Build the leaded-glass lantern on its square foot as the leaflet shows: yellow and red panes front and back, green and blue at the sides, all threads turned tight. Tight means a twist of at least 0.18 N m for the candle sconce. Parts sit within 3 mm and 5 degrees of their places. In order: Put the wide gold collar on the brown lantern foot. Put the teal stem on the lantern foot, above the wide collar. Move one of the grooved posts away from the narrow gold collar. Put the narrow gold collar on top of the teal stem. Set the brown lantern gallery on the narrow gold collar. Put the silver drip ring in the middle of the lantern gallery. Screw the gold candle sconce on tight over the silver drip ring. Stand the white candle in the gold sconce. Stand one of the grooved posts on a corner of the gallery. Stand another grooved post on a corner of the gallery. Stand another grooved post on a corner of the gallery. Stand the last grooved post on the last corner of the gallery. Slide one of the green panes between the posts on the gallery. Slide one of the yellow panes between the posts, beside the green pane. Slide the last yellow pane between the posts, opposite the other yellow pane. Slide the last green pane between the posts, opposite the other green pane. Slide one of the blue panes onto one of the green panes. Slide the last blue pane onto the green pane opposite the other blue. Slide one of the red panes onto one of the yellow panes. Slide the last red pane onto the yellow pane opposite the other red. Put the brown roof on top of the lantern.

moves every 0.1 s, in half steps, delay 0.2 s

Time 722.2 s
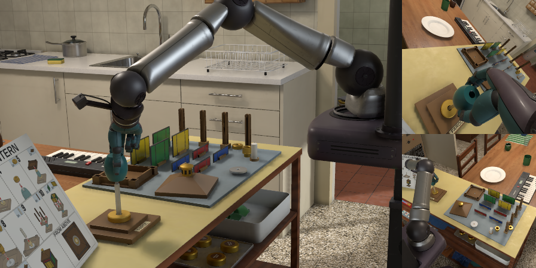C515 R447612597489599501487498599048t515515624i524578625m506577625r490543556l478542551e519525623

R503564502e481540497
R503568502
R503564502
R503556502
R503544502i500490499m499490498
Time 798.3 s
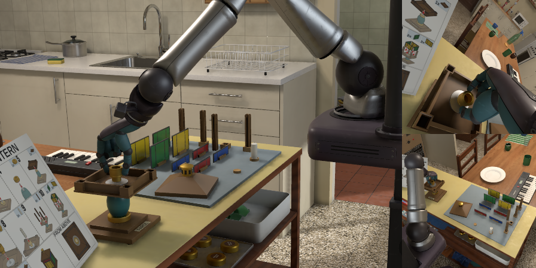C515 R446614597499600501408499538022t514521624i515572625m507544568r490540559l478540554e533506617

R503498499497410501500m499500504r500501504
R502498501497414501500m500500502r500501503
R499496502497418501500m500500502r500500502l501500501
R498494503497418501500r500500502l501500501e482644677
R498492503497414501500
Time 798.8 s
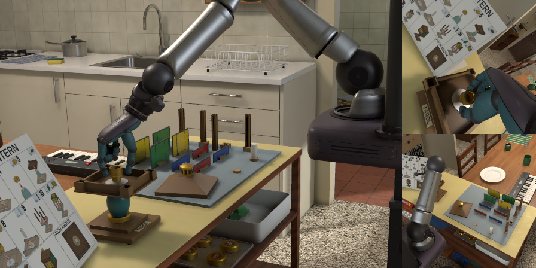C515 R447615596500600500407500464022t515521624i515573625m506543573r490540564l478540557e532510645

R500492504497408501500l500499501
R500494504496400500500
R503498504497388498500
R503500502498378499500l501500501
R503500499498372499500e434588409
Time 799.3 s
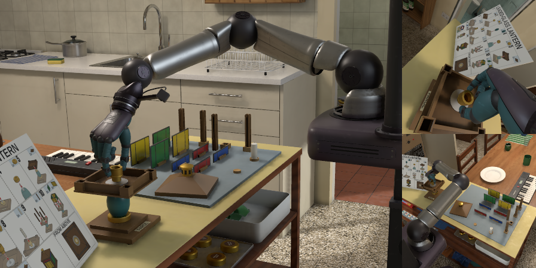C515 R446614597500600500451499413022t515522624i515573625m506543574r490540566l478539559e528542673

R504498497498388499500
R505498498497428498500
hold
hold
hold
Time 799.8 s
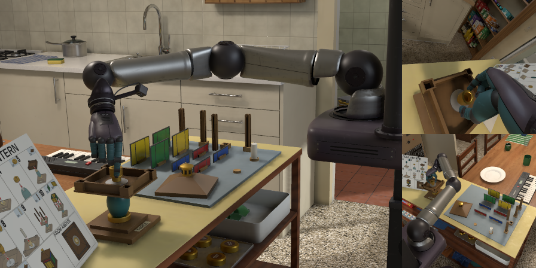C515 R446614596501600498527498404022t515522624i515573625m506543574r490540566l479539560e516560659

hold
hold
R503498499502508501500t500504500i500496500
R503498502502518501500t500505500i500495500
R503498502500540500500t500505500i500494500
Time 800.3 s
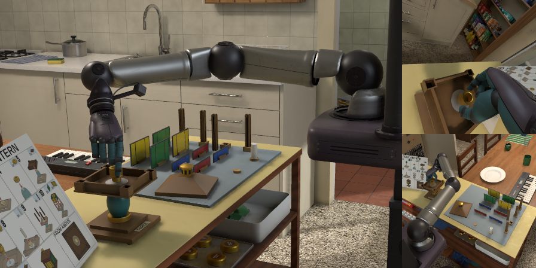C515 R446614596501600498528498404022t515522624i515573625m506543574r490540566l479539560e516560657

R503498502500562500500t500504500i500494500e536488568
R503498502500590500500t501502499i501496499
R503498502500608500500t501508498i501491498m500500498r500500498l500500498
R503498502499614502500t502514496i502486496m500500497r500500497
R504498500499610502500t502515496i502484495m500500497l500500497e543376513
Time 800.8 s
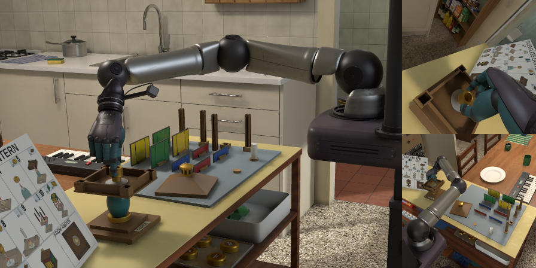C515 R446614596501600499485499401015t514526624i515569626m506543574r490540566l479539560e521557668

R504498500499602502500t502515496i502484495m500500497r500500497
R504498500499592502500m500500497r500500497l501501498
R504500500499586502500m500500497l501501498
R504500500501584503500m500500497r500500497l501501498
R503498502502586501500t504515496m500500497l500500498e519380316
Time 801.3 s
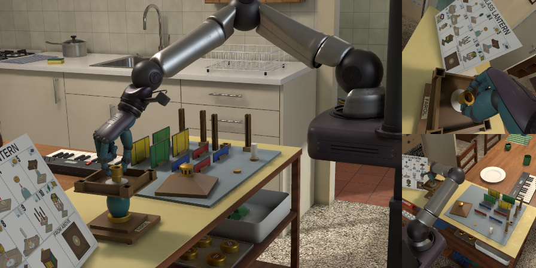C515 R446615596500600499419499442014t514527624i516567625m506543569r490540561l479540556e530530668

R503496502502586501500
R501496503499594502500i502484496m500500497r500501497l500500498
R502496501501606503500
R502496501503618502500e492506379
R500496500503626502500m500501499r499501499l500501499
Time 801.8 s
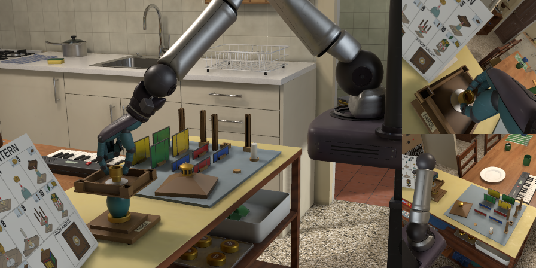C515 R446615597500600499400500505014t515527624i515568625m506543565r490541558l479540553e534506633

R500496500502628501500
R502496501502628501500
R503496499503628499500i501487496m500501499r500502499l500501499e451584436
R503498499503628499500
R503498499503604499500
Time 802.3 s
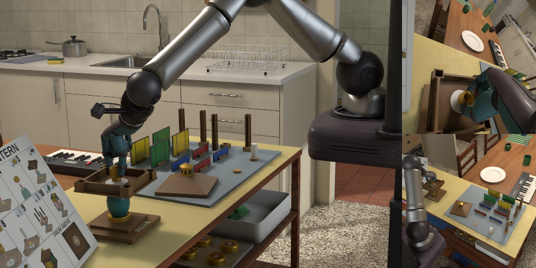C515 R446615597498600500446499584015t515525624i516566625m506544563r490542557l478542552e530511611

R503496499503562499500
hold
hold
hold
R502498501500492500500t503513497i502490497
